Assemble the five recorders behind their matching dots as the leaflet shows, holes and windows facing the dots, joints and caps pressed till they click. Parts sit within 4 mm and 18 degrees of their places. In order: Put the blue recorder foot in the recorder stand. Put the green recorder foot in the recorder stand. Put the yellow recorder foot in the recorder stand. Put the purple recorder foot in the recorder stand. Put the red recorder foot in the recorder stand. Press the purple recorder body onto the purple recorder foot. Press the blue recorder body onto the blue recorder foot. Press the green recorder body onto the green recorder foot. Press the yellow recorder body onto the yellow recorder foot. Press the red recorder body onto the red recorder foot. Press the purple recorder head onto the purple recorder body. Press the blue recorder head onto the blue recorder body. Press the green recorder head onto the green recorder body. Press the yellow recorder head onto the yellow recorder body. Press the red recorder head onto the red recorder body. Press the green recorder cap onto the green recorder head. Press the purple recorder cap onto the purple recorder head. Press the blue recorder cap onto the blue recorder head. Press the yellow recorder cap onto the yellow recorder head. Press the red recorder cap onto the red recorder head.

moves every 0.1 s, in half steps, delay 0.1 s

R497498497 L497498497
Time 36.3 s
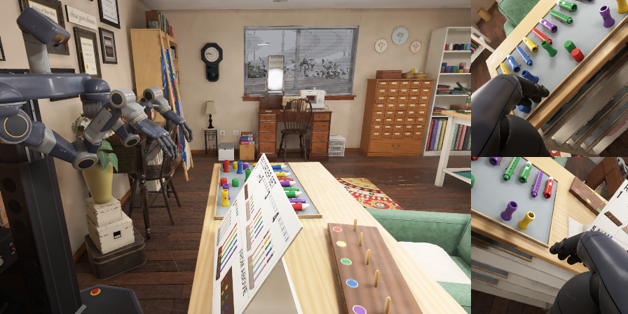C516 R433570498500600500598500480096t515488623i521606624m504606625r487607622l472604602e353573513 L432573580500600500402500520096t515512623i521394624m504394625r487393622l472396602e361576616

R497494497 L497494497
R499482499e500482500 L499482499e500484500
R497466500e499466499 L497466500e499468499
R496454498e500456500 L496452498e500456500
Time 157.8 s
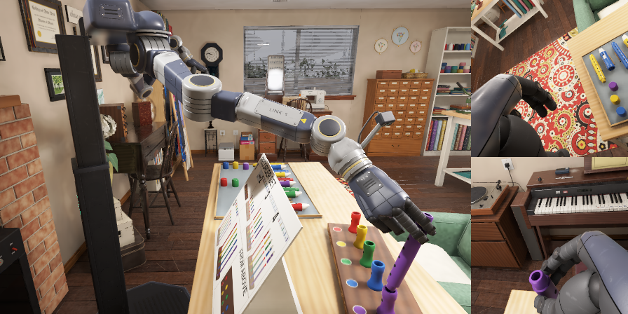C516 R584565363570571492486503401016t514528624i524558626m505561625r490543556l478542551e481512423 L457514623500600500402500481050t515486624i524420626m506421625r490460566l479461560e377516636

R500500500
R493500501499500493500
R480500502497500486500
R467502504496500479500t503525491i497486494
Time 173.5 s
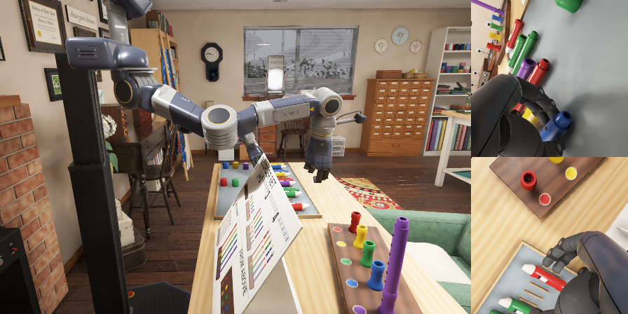C516 R568572469503564577496577437053t515512624i524581626m506581625r490540566l479539560e490532432 L532615582542590494499507600021t515471625i524435626m506435625r490460566l479461560e438558610

Lt500498499i500502499m500499500
Lt501488497i499506498m500503498r500500499l500500499
L497496500t502478493i498510497m499507496r500500497l501500497
L497490500t503474491i498513496m499511495
L497482500t502479492i498512496m500510496r500500497l501499497
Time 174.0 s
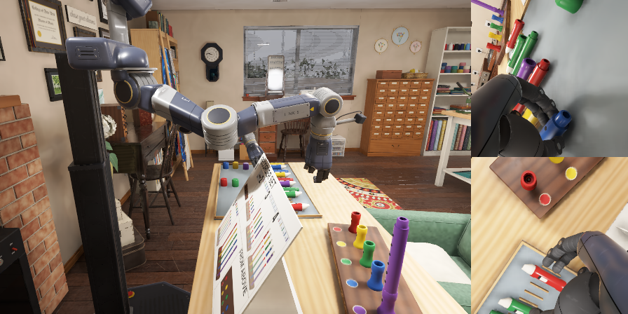C516 R568572469503564577496577437053t515512624i524581626m506581625r490540566l479539560e490532432 L531615582542590494499507600018t515469624i524436625m506436625r490460564l479461558e438558610

L499466501t502484495i499510497m500508497r500500497l501499497
L497452503r500500497
L496440501r500500497l500500498
L496436498r500500497l500500498e502478520
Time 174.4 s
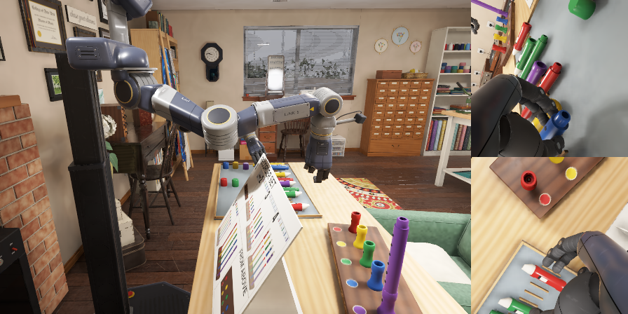C516 R568572469503564577496577437053t515512624i524581626m506581625r490540566l479539560e490532432 L531607583542590494499507600018t515469624i524436625m506436625r490460560l479460555e437557612

L497444500
L497460500r500499498l500499498
L500480500
hold
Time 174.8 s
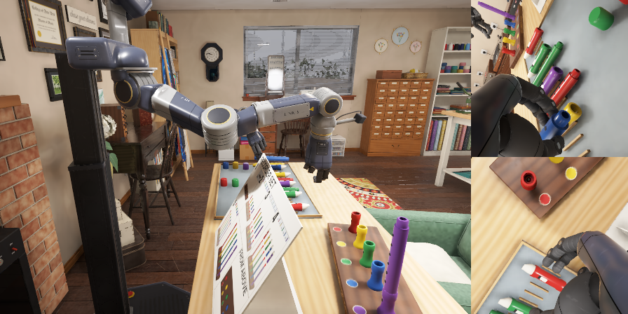C516 R568572469503564577496577437053t515512624i524581626m506581625r490540566l479539560e490532432 L531597582542590494499507600018t515469624i524436625m506436625r491460558l479460552e437554616

L497498500r499499499l500499499
hold
L497496497
L499488482501502499500r500498499
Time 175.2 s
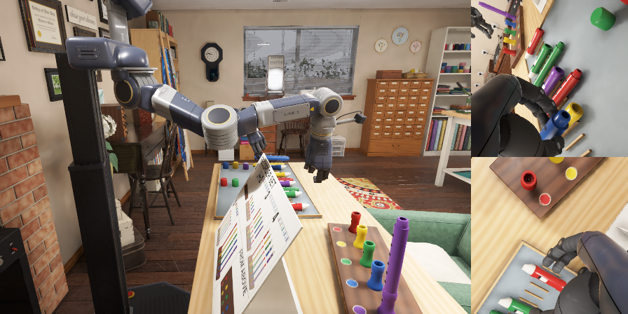C516 R568572469503564577496577437053t515512624i524581626m506581625r490540566l479539560e490532432 L532596582542590494499507600018t515469624i524436625m506436625r490459557l478458551e437553616

L502480462504504496500
L508480437510508490500
L512482414517514486500
L513486398520518483500e533490479
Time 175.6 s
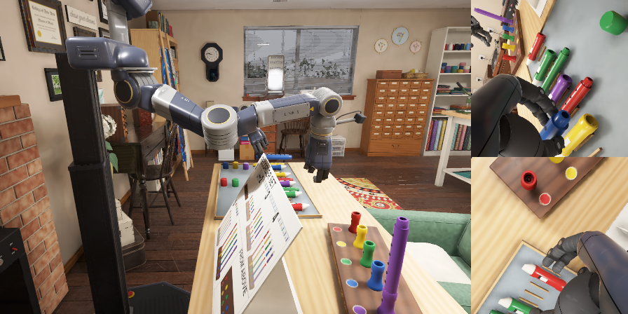C516 R568572469503564577496577437053t515512624i524581626m506581625r490540566l479539560e490532432 L533593572546589497504501600018t515469624i524436625m506436625r490457556l478458551e439553614

L514490390520518481500e539488474
L515492389520518478500t502481494i498511497m500509497e542490466
L515492389519518476500t502479492i498512496m500510496e545488460
L515494389517520478500t502476491i498513495m499511495e548484454
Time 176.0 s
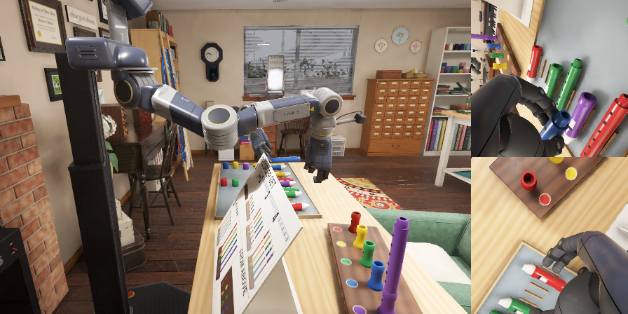C516 R568572469503564577495577437053t515512624i524581626m506581625r490540566l479539560e490532432 L538591548559581503517484597018t515469624i524437625m507436625r490457556l478458551e447551609

L515496389517520478500e548484449
L514496390519518476500i498513496e546484442
L514496390517518475500i498512496e544482436
L514496390515520475500
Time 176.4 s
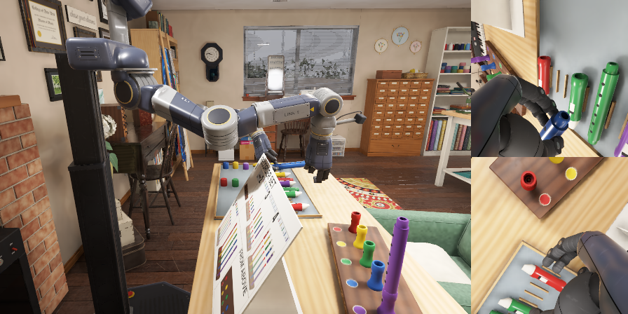C516 R568572469503564577495577437053t515512624i524581626m506581625r490540566l479539560e490532432 L542590523572569504526467591017t514469624i524437625m506436624r490457556l478458551e457548597

R496498501 L512496394513520476500
L512496405513516479500
L510498418512514480500
L508498439506510486500
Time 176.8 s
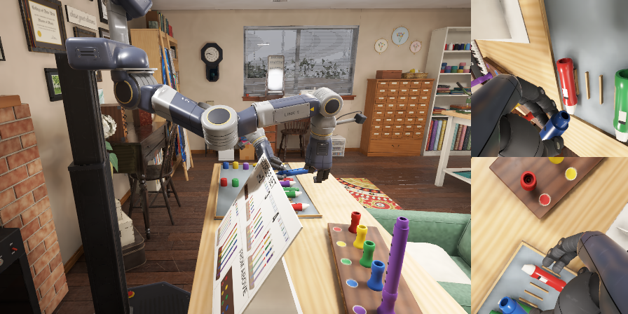C516 R568572469503564577496577437053t515512624i524581626m506581625r490540566l479539560e490532432 L546589500583556500531453582017t514469624i524437625m506436624r490457556l478458551e464544581

L505496459
L500496480t503480493i498511497m500509496
Lt503484495i498509497m500507497
hold
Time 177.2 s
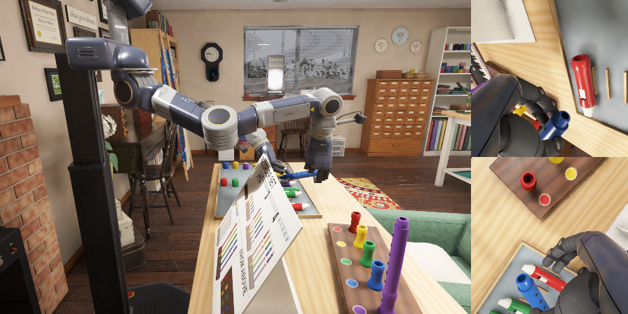C516 R568572469503563577495577437053t515512624i524581626m506581625r490540566l479539560e490532432 L547588492585552499532450581018t515469624i524437625m506436624r490457556l478458551e467542573

L497498503
R497500503t500505500i500496499m500496500
R498508510503500500500i500495499m500495500
R501518518504502502500t500505500i500495500m500495500
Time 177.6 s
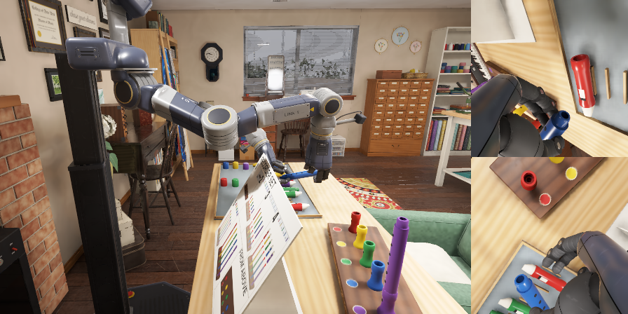C516 R568573469503563577496577437049t515515624i524578625m506579625r490540566l479539560e490532432 L547589492585552499532450581018t515469624i524437625m506436624r490457556l478458551e466542573

R502520526t500504500i500496500m500495500
R502520528t500504500i500496500m500495500
R498516524501500499500t500504500i500495500m500495500
R495510515t500504500i500496500m500495500
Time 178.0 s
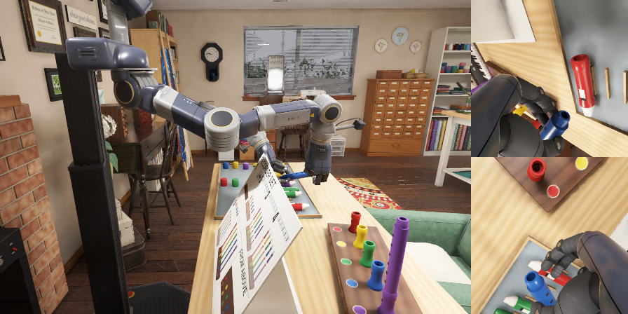C516 R569578475503562578494579438037t515520624i524573625m506572625r490540566l479539560e491534436 L547589492585552499532450581018t515469624i524437625m506436624r490457556l478458551e466542573

R496504510t500504500i500496500m500496500
R497502506t500504500i500496500m500495500
Rt500504500i500496500m500495500
R497498503t500504500i500496500m500495500
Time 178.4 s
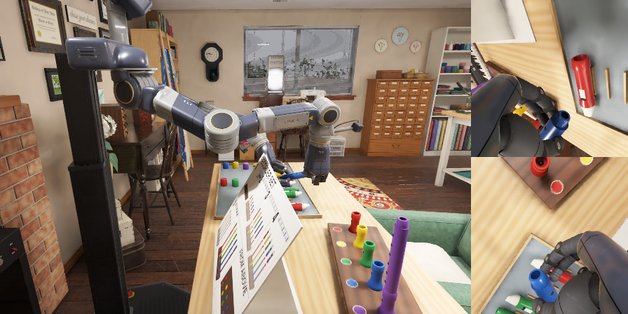C516 R569579476504561579495579439027t515525624i524567625m506566625r490540566l479539560e491535436 L547588492585552499532450581018t515469624i524437625m506436624r490457556l478458551e466542573

R496498504t500504500i500496500m500495500
Rt500504500i500496500m500495500
Rt500499500i500496500m500501500
Ri500495500
Rt500507499i499499500m500496499
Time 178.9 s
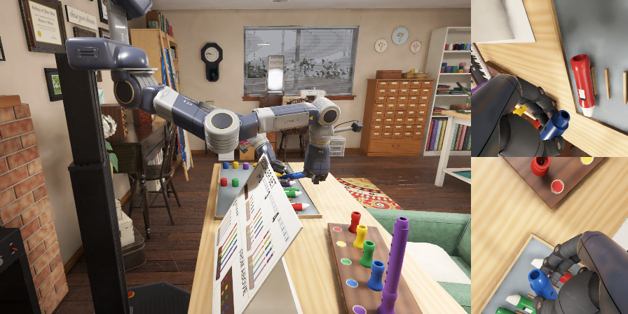C516 R569579476504561579495579439021t515526625i524562625m506563626r490540566l479539560e491535437 L547589492585552499532450581018t515469624i524436625m506436624r490457556l478458551e466542573

Rt501518495i498496498m500491497r500501498l500500498
Rt501522494i498493497m500490496r500500497
Rt501519494r500500497l501500497
Rt501519494i499491497m500490496r500500497
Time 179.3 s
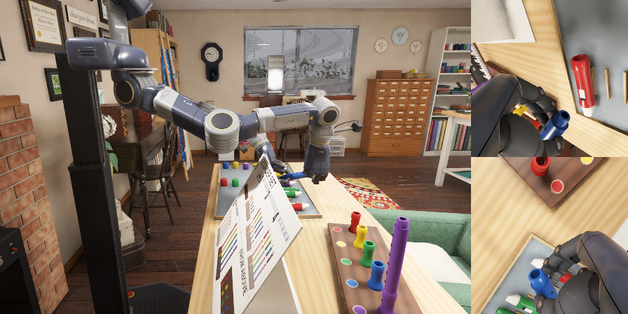C516 R569579476504561579495579439018t515529624i523562625m506561625r490540564l479539558e491535437 L547589492585552499532450581018t515469624i524437625m506436624r490457556l478458551e466542573

Rr500500497l501501497
Rt501520494m499489496r500500497
Ri498490497r500500497l500500498
Rt501521493r500500497l500500498 Lt500492498i499505499m500504499
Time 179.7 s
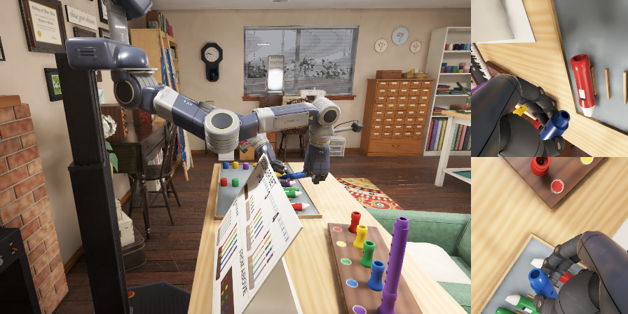C516 R569579476504561579495579439017t515529624i524562625m506561625r491540560l479540555e491535437 L547589492585552499532450581018t515469624i524437625m506436624r490457556l478458551e466542573

Rt502522493m500489495l500500498 L496498501t499500500i500501500m500501500
Rr499501498l500501498 L494498503t500501500i500498500m500498500
Rt502523492m499488495 Lt500502500i500497500m500497500
Ri499489496l500501499 L494500503t501503500i500496500m500496500
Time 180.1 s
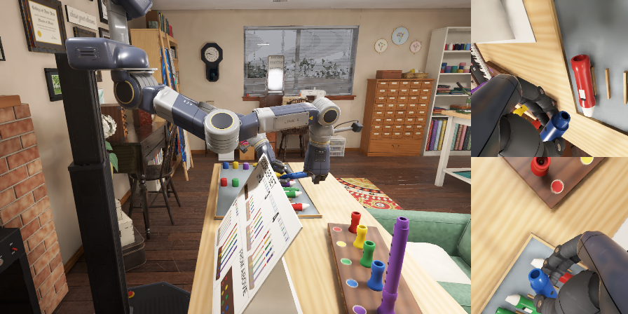C516 R569579476504561579495579439017t515529624i523562625m507561625r490540557l479540552e491535437 L547588492585552499532450581022t515471624i524435625m506434625r490457556l478458551e466542573

Rt502524492r500502499l500501499 L494500503t500507500i500494500m500494500r500501502l500501501
R506494494 L486502508m500496500r500503503l501503503
R520488481m500487494l500501499 L469504516m500497500r500502506l500502505e495506527
R535480461493502496500t502525491i498489496r500501499 L457506527497496506500r500501504l500501503
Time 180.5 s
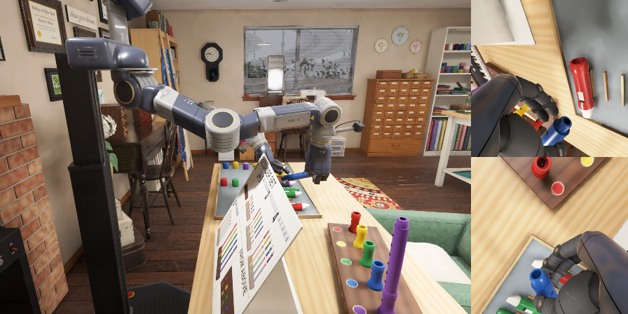C516 R570579475504561579495579439017t515529624i524561625m505561625r490542556l478541551e492534437 L545589493585552499532450581034t515478624i524429625m506429625r490459558l479461553e466543574

R545472443483504488500 L452506540491488517500i500499500l500500502
R548466426478504483500 L459506553484480527500r500500502l501500502
R544464413474506478500 L470506562480474531500
R542464405471506478500 L482506568475472532500r500500502
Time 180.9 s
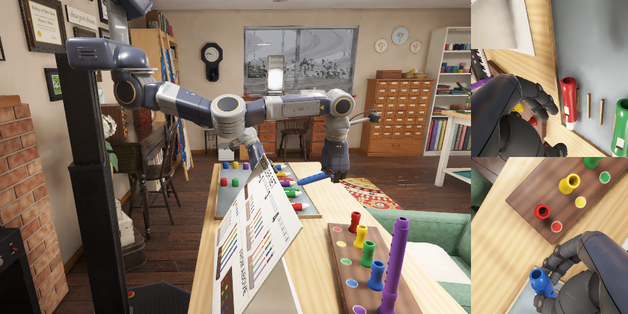C516 R581573461511570570500571429017t515529624i524561625m506561625r490543556l478542551e496525440 L536591503577564503529462588036t515479624i524428625m506428625r490460563l479461557e462547584

R536464399471506478500e499464487 L487508570474472533500r500500502l500500502
R529462400472506477500 L491512572472474532500r500500502
R521462397472506474500 L493518571471474531500r500500502l500500502
R515464397472504474500 L495528561473474529500
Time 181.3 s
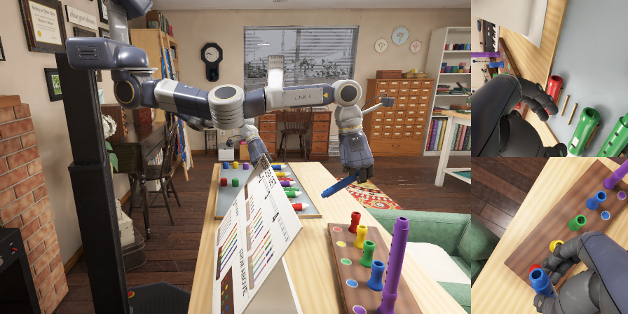C516 R590566438527580553508553416017t515529624i524561625m506561625r490543556l478542551e495519436 L533594518558581502516487598036t515479624i524428625m506428625r490460565l478461559e455552594

R509466394474504475500 L496536545475476524500e476522512
R504468394474506475500 L497540528481482518500
R497472395474506473500e464506446 L498536516487488512500
R489476394474506473500 L497524506493494507500
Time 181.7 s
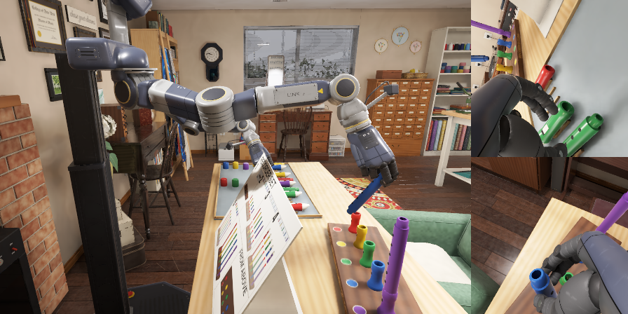C516 R593559413544583535513533406017t515529624i524561625m506561625r490543556l478542551e489519425 L532603526544590495501505600036t515479624i524428625m506428625r490460566l478461560e449558597

R482482392474506473500
R475492402478504474500 L497502500
R472510416483504480500
R476522440489502486500e468522475
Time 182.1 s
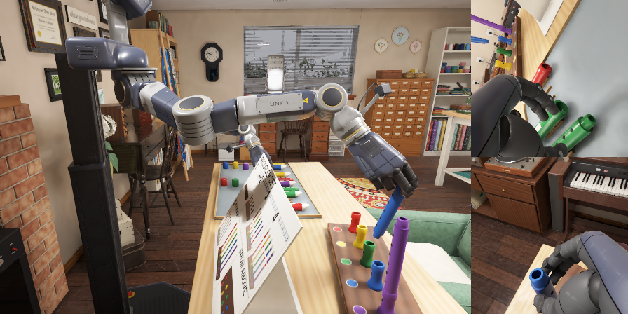C516 R589557389560578518514513402017t515529624i524561625m506561625r490543556l478542551e477523413 L532605526542591494499507600036t515479624i524428625m506428625r490460566l478461560e448559596

R484530469
R489526488
R494512497 L497498503
hold
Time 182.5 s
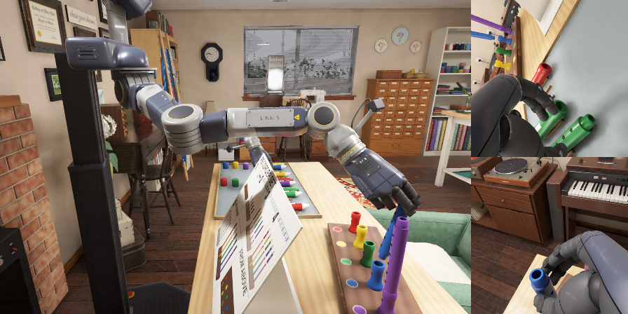C516 R587563382564576516514509401017t515529624i524561625m506561625r490543556l478542551e472528409 L532605526542591494499507600036t515479624i524428625m506428625r490460566l478461560e448559596

hold
hold
R494500503497502506500 L497514500499498499500t500498500i500501500
R494504503497504511500 L497530500t501489498i499505499m500504499r500500499l500500499
R496506504 L499536501t500497500i500501500m500501500r500501500l501500500
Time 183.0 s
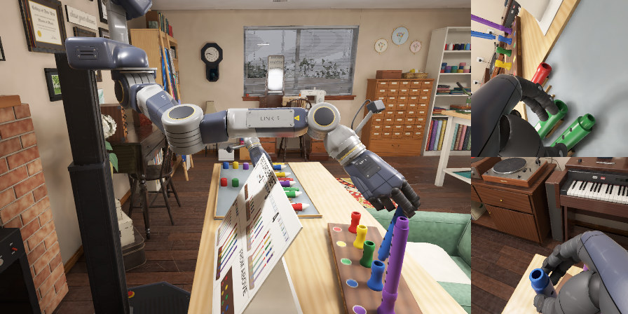C516 R587563382562577515513508401017t515529624i524561625m506561625r490543556l478542551e472528409 L532607526542590494499507600036t515478624i524428625m506428625r490460566l478461560e447560596

R498506504 L499534501t501490498i499505499m500505499r500500499l501500499
R497506500 L497528500t500503501i500501501m500501501r500500501l500500501
R497504500 L496518501t500496499i500502500m500502500r500499500l500500499
R499502501 Lt499506501i501499500m500499501r500500501l500500501
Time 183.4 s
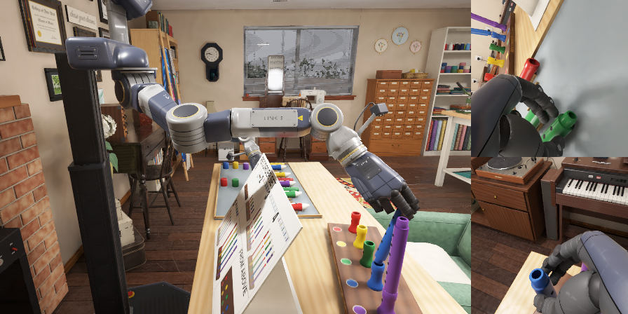C516 R587565382560579513511508401017t515529624i524561625m506561625r490543556l478542551e474527411 L533614526543590494498507600023t515470623i523432625m506432624r490460565l479461559e446562593

R499500501497500497500 Li500499500
R487500504496500490500 Lt500505501
R474502505498500483500 Lt500501500
R465502506496500476500 L497498500
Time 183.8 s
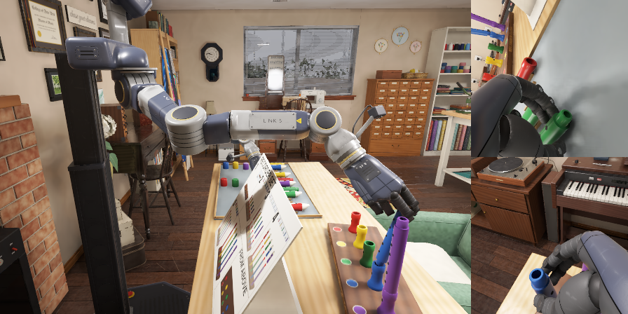C516 R586566383562577512512506401017t515529624i524561625m506561625r490543556l478542551e472529410 L532615526543590494498507600029t515476624i524431625m506431625r490460566l479461560e446563593

R459504509496500473500e441540476
R472502508498500483500
hold
hold
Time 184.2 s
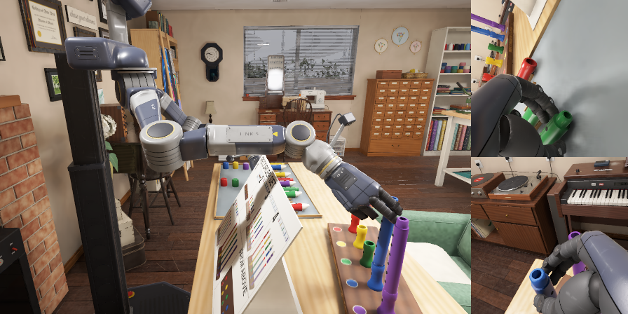C516 R580567383574567510512502401017t515529624i524561625m506561625r490543556l478542551e460537405 L532615526543590494498507600029t515475624i523431625m506431625r490460566l479461560e446562593

hold
Rm499486493
hold
L494498500
